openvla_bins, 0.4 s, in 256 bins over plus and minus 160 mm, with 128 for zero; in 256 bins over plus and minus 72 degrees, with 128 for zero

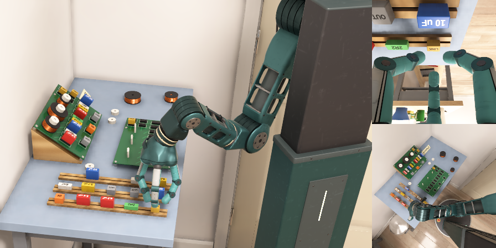R -76 189 1403, -9 98 16, 84 16 -51, 33, tips 0 -25 153, 22 12 152, -21 12 152. Base. Camera 949, 7 -85 -52

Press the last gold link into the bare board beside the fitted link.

126 142 136 128 128 128 57 128 128 128 128 128 128 128 128 128 128 128 128
